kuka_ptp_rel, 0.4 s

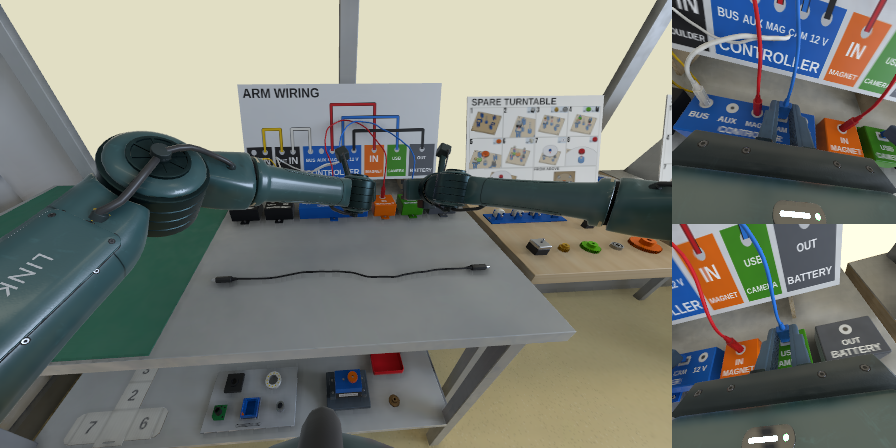R joints 98 43 -110 87 -147 40 80, 700 -241 65, 89 1 -46, 2 -100 0, 16. L joints 102 -8 -123 60 -132 53 99, 697 -60 66, 89 1 -45, 1 -100 1, 16. Torso joints 233. Base. Camera 114 -4 377, 81 -4 -58, -5 -100 0

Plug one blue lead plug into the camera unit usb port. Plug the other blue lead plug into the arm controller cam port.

R: PTP_REL {A1 -0.62, A2 -0.05, A3 0.30, A4 -0.25, A5 -0.44, A6 -0.10, A7 0.10}
R: GRIP(0.0)
L: PTP_REL {A1 -0.61, A2 -0.16, A3 -0.04, A4 -0.56, A5 -0.34, A6 -0.19, A7 0.01}
L: GRIP(0.0)
